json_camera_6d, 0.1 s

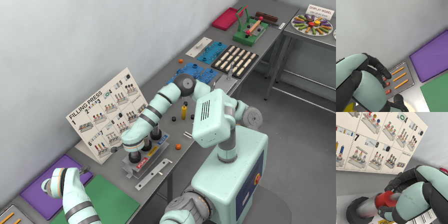R -153 144 1194, 0 65 76, -12 -75 65, 23, tips 12 22 104, 20 57 105, 5 58 105. L -358 271 895, 0 67 75, 94 26 -24, 21, tips 14 -16 90, 14 -62 92, 5 -37 63. Base. Camera 1181, 0 -67 -75
{"right": {"position": [-0.153, 0.144, 1.194], "rotation": [-0.993, 0.091, -0.080, -0.121, -0.754, 0.645], "gripper": 0.023, "thumb": [0.012, 0.022, 0.104], "index": [0.020, 0.057, 0.105], "middle": [0.005, 0.058, 0.105]}, "left": {"position": [-0.358, 0.271, 0.895], "rotation": [0.354, -0.698, 0.622, 0.935, 0.264, -0.236], "gripper": 0.021, "thumb": [0.014, -0.016, 0.090], "index": [0.014, -0.062, 0.092], "middle": [0.005, -0.037, 0.063]}, "base": [0.000, 0.000, 0.000]}

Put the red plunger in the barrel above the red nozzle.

{"right": {"position": [-0.153, 0.135, 1.184], "rotation": [-0.993, 0.091, -0.081, -0.122, -0.755, 0.645], "gripper": 0.029, "thumb": [0.012, 0.018, 0.104], "index": [0.020, 0.061, 0.105], "middle": [0.005, 0.062, 0.105]}, "left": {"position": [-0.358, 0.271, 0.895], "rotation": [0.354, -0.697, 0.623, 0.935, 0.264, -0.236], "gripper": 0.021, "thumb": [0.014, -0.016, 0.091], "index": [0.014, -0.062, 0.092], "middle": [0.005, -0.037, 0.063]}, "base": [0.000, 0.000, 0.000]}
